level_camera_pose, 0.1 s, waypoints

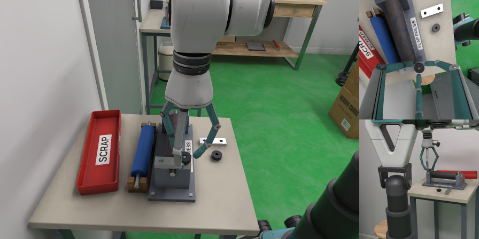R 23 356 341, -1 100 0, 70 0 -72, 39, tips 0 -26 199, 22 13 199, -23 13 199. Camera 468, 2 60 80, 100 -3 0
R506589335499600500570500428039t500500500i500500500m500500500

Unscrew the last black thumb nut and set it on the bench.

R506589335500600500491500400038t500501500i499500500
